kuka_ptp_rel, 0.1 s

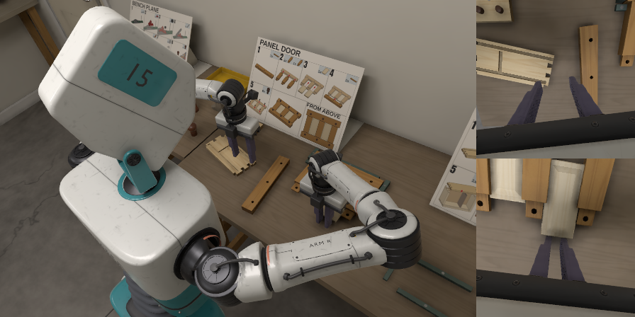R joints 101 44 -116 109 -88 70 61, 431 -199 15, 1 0 -100, 4 -100 0, 18. L joints 91 33 -89 104 -89 92 -99, 440 117 92, 0 0 -100, 18 -98 0, 54. Torso joints 363. Base. Camera -89 -548 994, 41 54 -73, 68 -72 -15

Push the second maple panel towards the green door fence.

R: PTP_REL {A1 -0.24, A2 -0.52, A3 0.21, A4 -1.12, A5 0.32, A6 0.06, A7 -0.60}
